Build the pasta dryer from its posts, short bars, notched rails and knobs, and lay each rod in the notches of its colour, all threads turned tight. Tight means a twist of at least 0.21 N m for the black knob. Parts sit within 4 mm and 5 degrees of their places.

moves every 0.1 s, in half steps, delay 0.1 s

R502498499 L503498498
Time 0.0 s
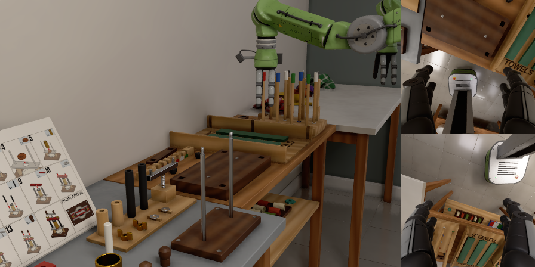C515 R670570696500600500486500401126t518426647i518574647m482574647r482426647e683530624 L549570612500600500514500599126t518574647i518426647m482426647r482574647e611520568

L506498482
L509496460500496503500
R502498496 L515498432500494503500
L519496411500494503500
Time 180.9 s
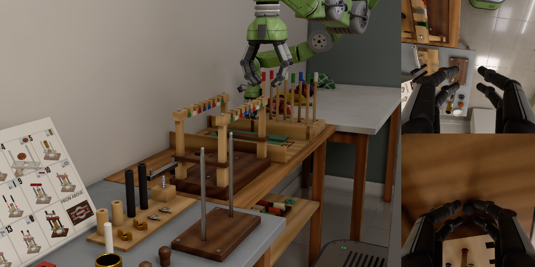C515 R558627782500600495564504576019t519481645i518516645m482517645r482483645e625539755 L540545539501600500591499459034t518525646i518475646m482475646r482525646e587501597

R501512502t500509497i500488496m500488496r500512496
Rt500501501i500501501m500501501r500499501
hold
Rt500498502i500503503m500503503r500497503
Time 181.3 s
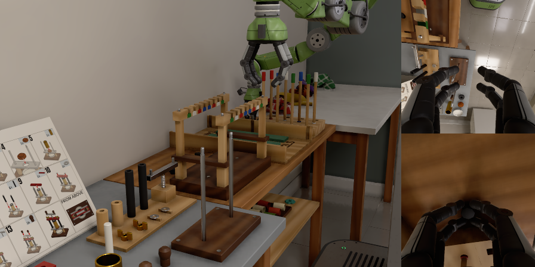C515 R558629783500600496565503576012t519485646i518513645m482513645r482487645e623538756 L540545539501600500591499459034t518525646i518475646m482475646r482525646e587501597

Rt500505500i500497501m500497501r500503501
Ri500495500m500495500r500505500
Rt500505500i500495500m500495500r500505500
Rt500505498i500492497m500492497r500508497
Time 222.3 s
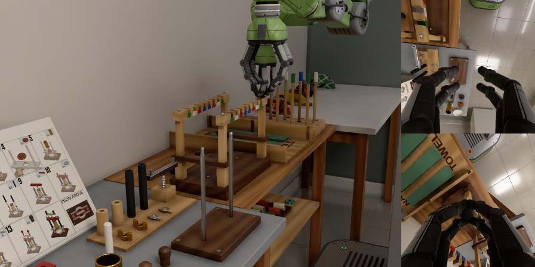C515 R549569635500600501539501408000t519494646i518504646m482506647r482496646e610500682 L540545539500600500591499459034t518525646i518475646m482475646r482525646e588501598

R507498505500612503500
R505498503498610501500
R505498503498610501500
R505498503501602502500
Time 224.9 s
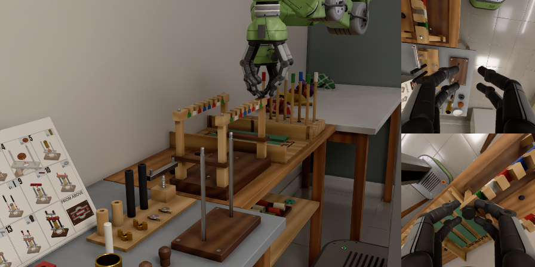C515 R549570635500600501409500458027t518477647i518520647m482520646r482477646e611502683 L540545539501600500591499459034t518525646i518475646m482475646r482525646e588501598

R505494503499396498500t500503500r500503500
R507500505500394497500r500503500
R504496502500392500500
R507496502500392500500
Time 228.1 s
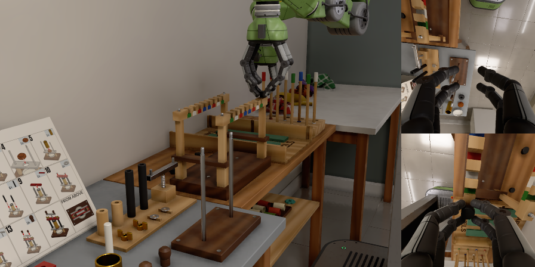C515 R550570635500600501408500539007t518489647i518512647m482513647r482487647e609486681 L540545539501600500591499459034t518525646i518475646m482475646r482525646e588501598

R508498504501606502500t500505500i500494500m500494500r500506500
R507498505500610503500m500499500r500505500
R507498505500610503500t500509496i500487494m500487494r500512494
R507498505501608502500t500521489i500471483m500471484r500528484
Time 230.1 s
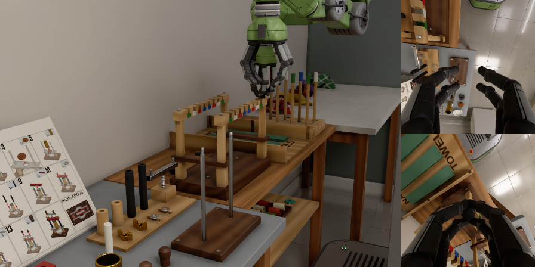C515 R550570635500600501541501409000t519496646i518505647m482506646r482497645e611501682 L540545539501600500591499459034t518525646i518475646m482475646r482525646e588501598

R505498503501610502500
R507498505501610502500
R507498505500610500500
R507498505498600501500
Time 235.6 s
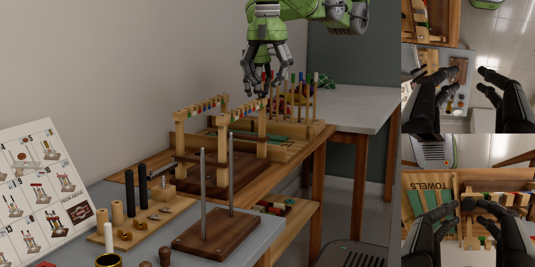C515 R546569638500600501452501412033t518475646i518524647m482524647r482475646e607492683 L540545539501600500591499459034t518525646i518475646m482475646r482525646e588501598

Re506510501
Rt500502500i500497500m500497500r500502500
Rt500505500i500495500m500495500r500504500
R507496505498500501500i500495500m500495500
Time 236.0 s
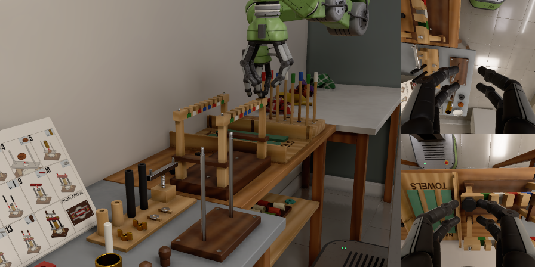C515 R546570638500600501452501412033t518475646i518524647m482524647r482475646e608493683 L540545539500600500591499459034t518525646i518475646m482475646r482525646e588501598

Rt500505500i500499500m500495500r500504500e503510500
R509498505t500505500m500495500r500504500
Rt500500501m500495500r500504500
Rt500499500m500495500r500504501
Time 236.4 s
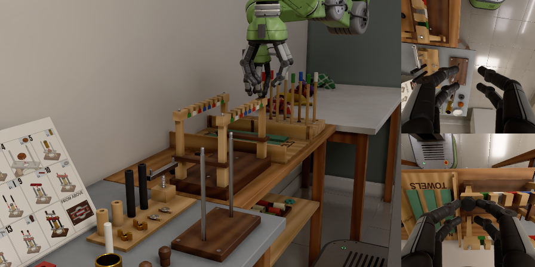C515 R546569638500600501452501412025t518481647i518522647m482518647r482480646e608495683 L540545539501600500591499459034t518525646i518475646m482475646r482525646e588500598

Rm500495500r500504501
Rm500495500r500505500
Rm500495500r500506500
Rm500495500r500506500
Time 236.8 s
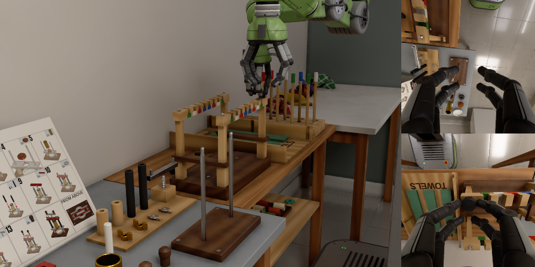C515 R546569638500600501452500412026t518480647i518522647m482512647r482485647e608496683 L540545539501600500591499459034t518525646i518475646m482475646r482525646e588500598

Rm500494500r500506500
Rm500495500r500506500
Rt500501499i500498499m500499499r500504499
Rt500513495i500482493m500484491r500516491
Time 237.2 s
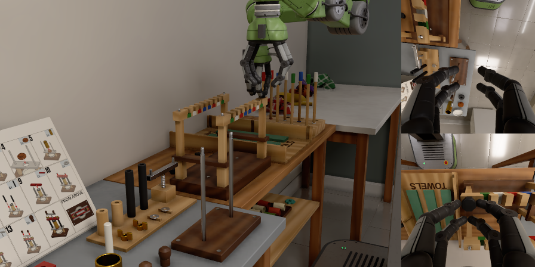C515 R546569638500600500452500412026t518480647i518522647m482506647r482491647e608496683 L540545539501600500591499459034t518525646i518475646m482475646r482525646e588500598

Rt500524490i500466484m500470480r500530480
Rt500530484i500457474m500461469r500538470
R507496505500504500500i500458475m500462471r500537472
R507496505500510500500i500458475r500537472
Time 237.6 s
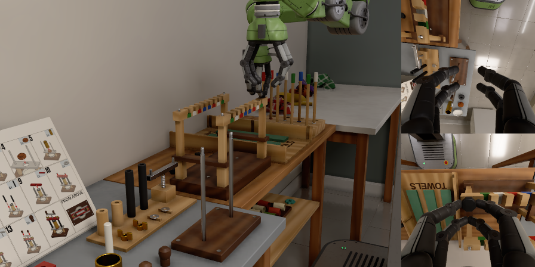C515 R546569638500600501452501412020t518484646i518520646m482504645r482495645e608496683 L540545539501600500591499459034t518525646i518475646m482475646r482525646e588500598

R508496507500520500500
R508498507500528500500
R509498508500532500500
R509496508500534500500
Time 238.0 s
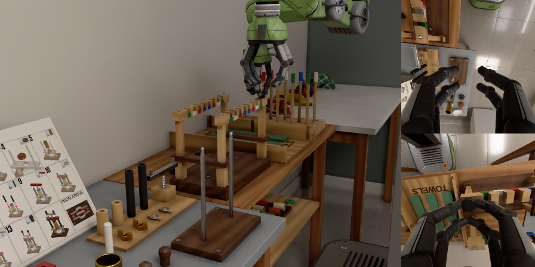C515 R546570638500600501441501419020t518484646i518520646m482504645r482495645e608495683 L540545539501600500591499459034t518525646i518475646m482475646r482525646e588500598

R509496508501534502500
R509498508501530502500
hold
R507498505498508501500
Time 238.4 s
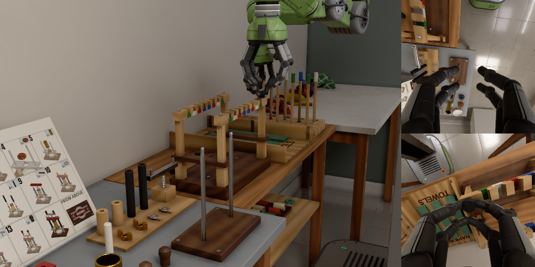C515 R547569639500600501425501434020t517484645i518520646m482504645r482495645e609501684 L540545539501600500591499459034t518525646i518475646m482475646r482525646e588500598

hold
R507496505500502500500
hold
R505498503
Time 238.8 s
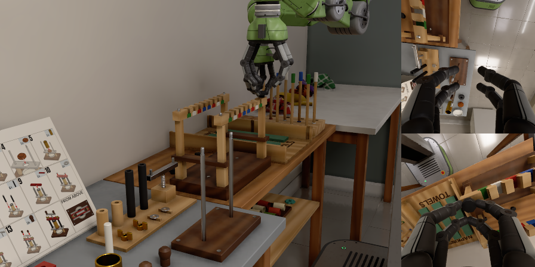C515 R547569639500600501423501436020t517484645i518520646m482504645r482495645e610502685 L540545539500600500591499459034t518525646i518475646m482475646r482525646e588500598

hold
hold
Rt501522489i499466483m500470480r500530481
R505498506500500500500t500508497i500488496m500489495r500511495
R504498505500496500500t500499500i500500501m500501500r500499500
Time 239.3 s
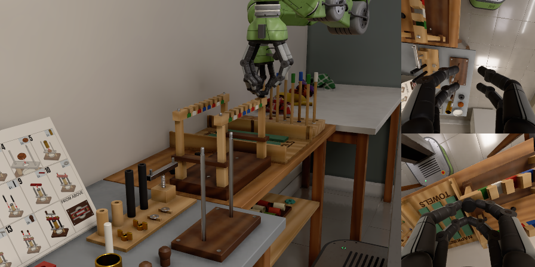C515 R547569639500600501423501436020t517484645i518520646m482504645r482495645e610502685 L540545539500600500591499459034t518525646i518475646m482475646r482525646e588500598

R504498502500492500500t500499500i500501500
R504498502500486500500t500498500i500501500m500501500r500499500
R506498501500482500500i500501499m500501499r500499499
R504496502500480500500t501494500i500505500m500507500r500493500
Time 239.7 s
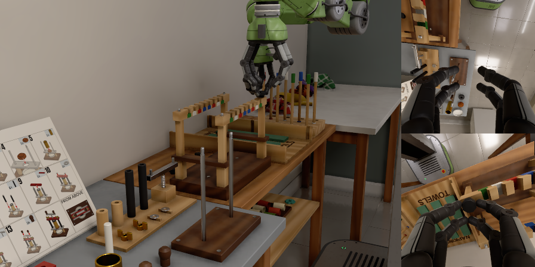C515 R547569639501600501428501431025t517482646i518522647m482506646r482492646e609500684 L540545539501600500591499459034t518525646i518475646m482475646r482525646e588500598

R506498501500480500500t501492501i500508500m500515501r500485501
R506496501498478501500i500506500m500516501r500486501
R506498501498478501500t501498501i500501500r500490501
R504498502500480500500t501502500i500497500e498464494
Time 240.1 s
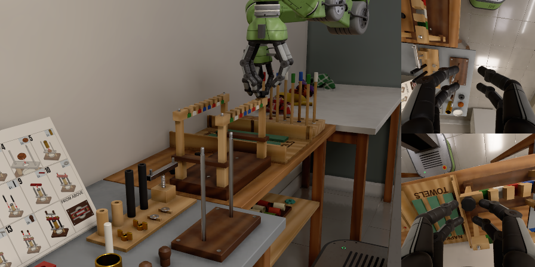C515 R546569638501600501439501421039t518474646i518529646m482518646r482481646e608497684 L540545539501600500591499459034t518525646i518475646m482475646r482525646e588500598

R507496502500482500500i500496500e493448491
R507494502500484500500t500501500e503488498
R508494504498490501500i500498500r500499500e506534501
Re507538502
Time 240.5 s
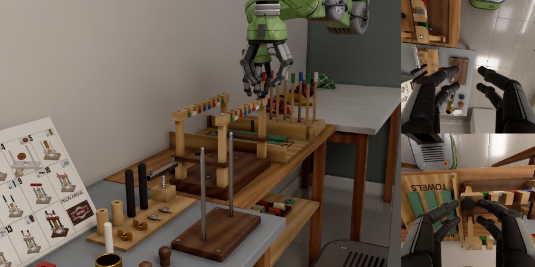C515 R546569638500600501450501413034t519476647i518526646m482524646r482476647e607491683 L540545539500600500591499459034t518525646i518475646m482475646r482525646e588500598

hold
hold
R508498504
hold
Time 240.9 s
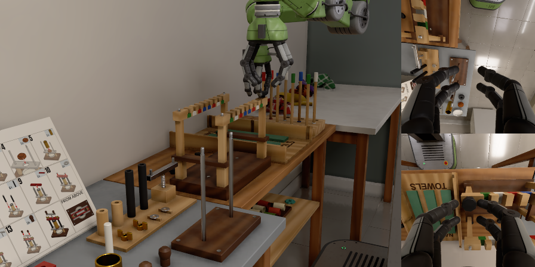C515 R546569638500600500452500412033t518475647i518525646m482524646r482476647e608496684 L540545539501600500591499459034t518525646i518475646m482475646r482525646e588500598

hold
hold
hold
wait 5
R505498503498500501500
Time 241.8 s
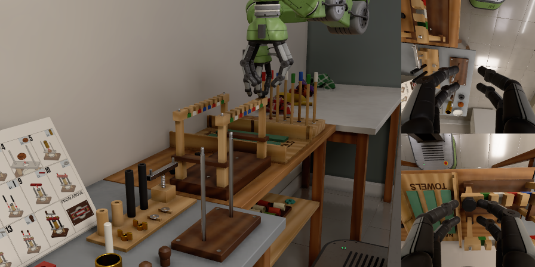C515 R546569638500600500451500413033t518475647i518525646m482524646r482476647e608497684 L540545539501600500591499459034t518525646i518475646m482475646r482525646e588500598

R505496503498500504500
R507496502497500505500
hold
hold
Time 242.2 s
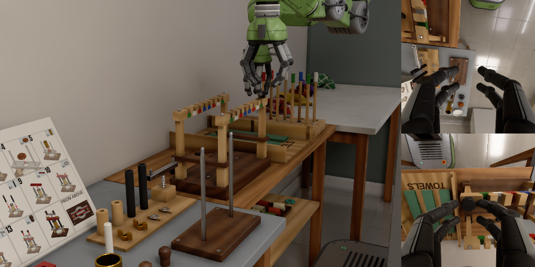C515 R546569638498600498452498413033t518475647i518525646m482524646r482476647e610503685 L540545539501600500591499459034t518525646i518475646m482475646r482525646e588500598

R505498503
hold
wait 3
R504496502
hold
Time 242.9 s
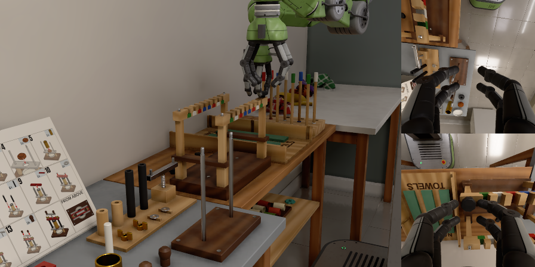C515 R546569638498600498452497413033t518475647i518525646m482524646r482476647e610503685 L540545539501600500591499459034t518525646i518475646m482475646r482525646e588500598

hold
hold
hold
R504498502
R504500502t500503500i500498500m500498500r500503500
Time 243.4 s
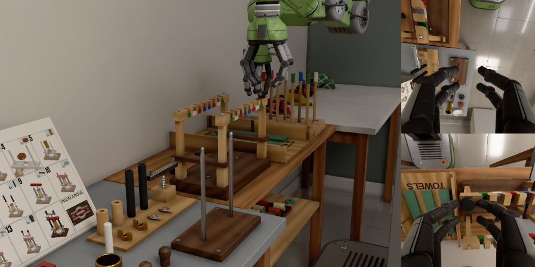C515 R546569637498600498452498413033t518475647i518525646m482524646r482476647e610502685 L540545539501600500591499459034t518525646i518475646m482475646r482525646e588500598

Rt500505500i500496500m500496500r500505500
R505498503498500501500t500505500i500496500m500496500r500505500
Rt500505500i500496500m500496500r500505500
Rt500500499i500496500m500496500r500505500
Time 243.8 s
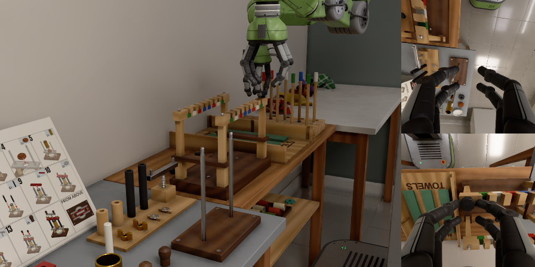C515 R545570637498600498452497413027t518479647i518522646m482521646r482480647e610502685 L540545539501600500591499459034t518525646i518475646m482475646r482525646e588500598

Ri500496500m500496500r500505500
Ri500501500m500496500r500505500
R507498502i500501500m500496500r500505500
Rt500499500m500496500r500505500
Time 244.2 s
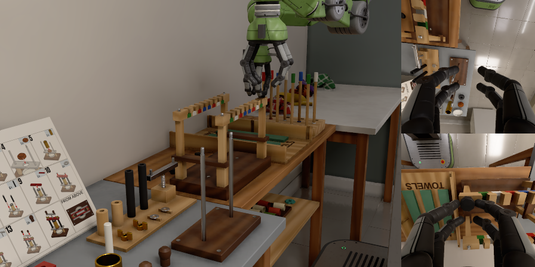C515 R545569637497600498452497413026t518478646i518520647m482516646r482485647e610502685 L540545539501600500591499459034t518525646i518475646m482475646r482525646e588500598

Rm500496500r500505500
Rm500496500r500505500
Rm500496500r500505500
Rm500496500r500505500
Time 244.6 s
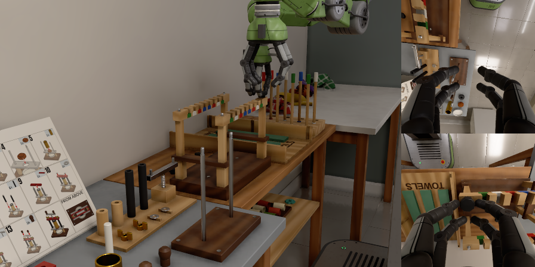C515 R546570637497600498452497413027t518477646i518521647m482512646r482491647e610503685 L540545539500600500591499459034t518525646i518475646m482475646r482525646e588500598

Rm500496500
Rm500495500
Ri500499500m500497500
Rt500512497i500482494m500484492r500518491
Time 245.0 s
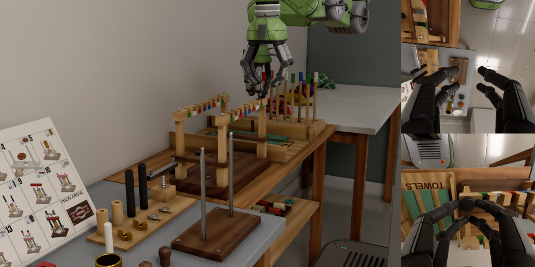C515 R546570637497600498452497413027t518477646i518521647m482508647r482494647e610503685 L540545539501600500591499459034t518525646i518475646m482475646r482525646e588500598

Rt500502500i500497500m500497499r500502499
Rt500502499i500495498m500494497r500507497
Rt500514495i500479491m500478488r500523487
Rt500526488i500464480m500464475r500537474
Rt500530485i500459475m500459469r500541467
Ri500459475
R505496503500504500500
R507496505500510500500
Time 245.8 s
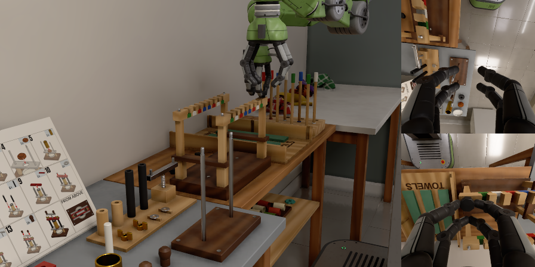C515 R546570637498600498451497413020t519481646i518517646m482506646r482496646e610503685 L540545539501600500591499459034t518525646i518475646m482475646r482525646e588500598

R508496507500520500500
R508498507500528500500
R508496507498534501500
R511496507497534500500
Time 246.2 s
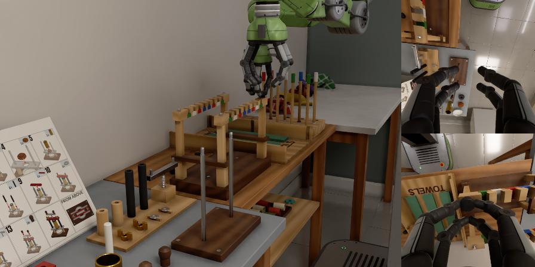C515 R546570638497600498440497420020t518481646i518517646m482506646r482496646e610504685 L540545539501600500591499459034t518525646i518475646m482475646r482525646e588500598

R509498508499532498500
R508498507500530500500
R507496505500520500500
hold
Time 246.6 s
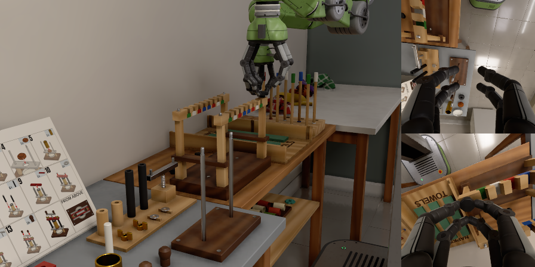C515 R547570638497600498424497435020t517481645i518517646m482506646r482496646e611507686 L540545539501600500591499459034t518525646i518475646m482475646r482525646e588500598

hold
hold
R507496505500516500500
R509496505498528501500
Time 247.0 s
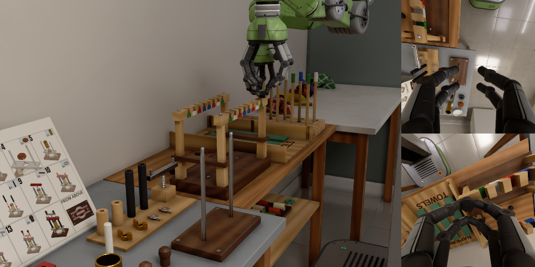C515 R547570639497600498422497437020t517481645i518517646m482506646r482496646e611507686 L540545539501600500591499459034t518525646i518475646m482475646r482525646e588500598

R509498505497530500500
R509498505499524498500i499460475
R507498502500516500500i499460475
Ri498460475
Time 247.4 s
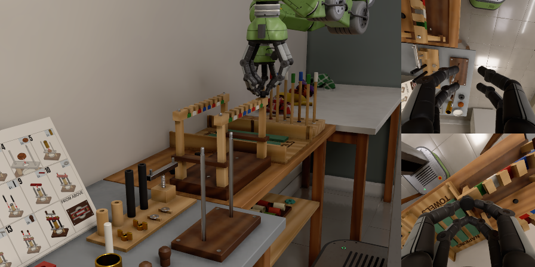C515 R547570639497600498412497452020t517481645i518517646m482506646r482496646e612509687 L540545539501600500591499459034t518525646i518475646m482475646r482525646e588500598

R507496499500502500500i498460475
Ri498460475
R506498501i498460475
Ri498460475
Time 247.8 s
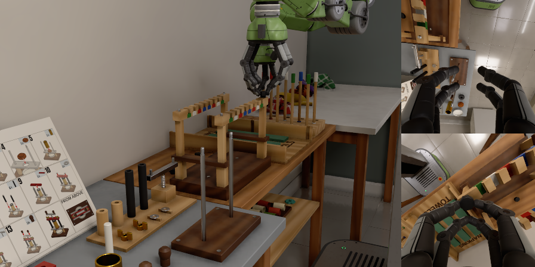C515 R547570639497600498411497454020t517481646i518517646m482506646r482496646e612509686 L540545539501600500591499459034t518525646i518475646m482475646r482525646e588500598

Rt501520491i498472486m500471482r500529481
Rt500505499i500493498m500492497r500508497
Rt500499500i500501500m500501500r500499500
Rt500499500i500501500m500501500r500499500
Rt501499499i500501500m500501499r500499499
Rt501498499i500502499m500501499r500499499
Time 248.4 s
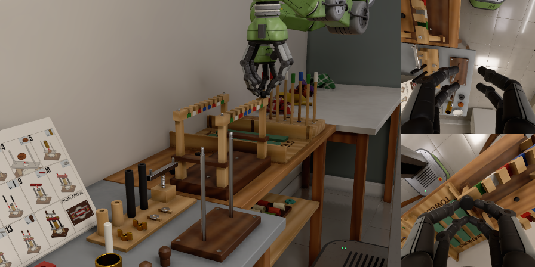C515 R548570639497600498411497454025t516478646i518519646m482508647r482494647e612509686 L540545539501600500591499459034t518525646i518475646m482475646r482525646e588500598

Rt501493500i500507500m500509500r500492500
Rt501492501i500508501m500515501r500486500
Rt501495501i500505501m500514501r500484500
Rt501500501i500501501m500509500r500488500
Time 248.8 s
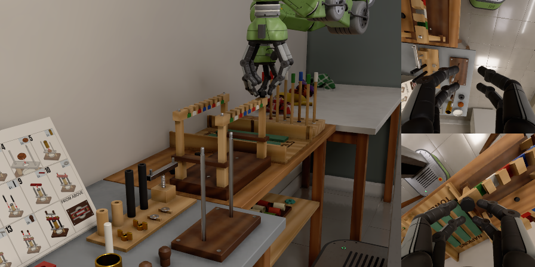C515 R548570639497600498411497454038t518471646i518525646m482518647r482485647e612509686 L540545539501600500591499459034t518525646i518475646m482475646r482525646e588500598

Rt500503500i500499500
Rt500504500
Rt500504500i500499500
Rt500502500
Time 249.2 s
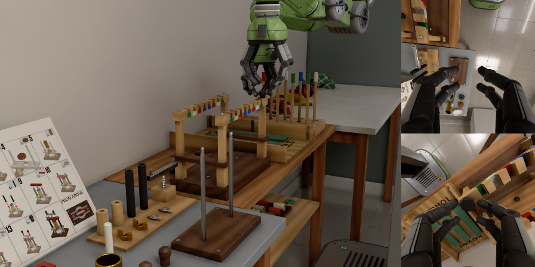C515 R548570639497600498411497454035t518474646i518525647m482524647r482476647e612509686 L540545539501600500591499459034t518525646i518475646m482475646r482525646e588500598

hold
R505492503 L501500507
R505474503 L490504529
R505462509 L478508553
R507466525 L469512573
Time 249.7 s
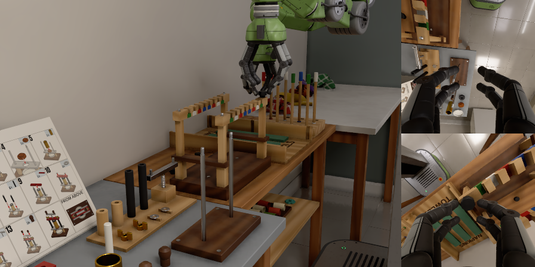C515 R548568639497600498411497454033t518475647i518525647m482524646r482475647e612509687 L539546541500600500591499459034t518525646i518475646m482475646r482525646e587501599

R514478547500498500500 L462516587498502501500
R519486572 L456518596r500499500
R522488592501496502500 L457518598
R525490605503496500500 L456518596500500500500
